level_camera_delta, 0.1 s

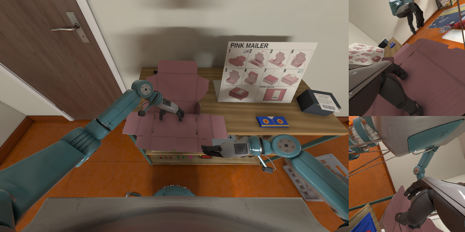R 151 481 165, -46 80 38, -89 -38 -26, 50, tips 15 14 124, 21 79 125, 4 79 125. L -18 523 337, 2 100 1, -100 2 1, 84, tips 15 3 125, 21 -96 125, 4 -97 126. Base. Head 0 56. Camera 1299, 0 83 56, 100 0 0

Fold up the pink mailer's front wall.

R470530479517497495500t500500500i500500500m500500500 L498513499499500502484t500492501i500506501m500503500 B500500500 E500500
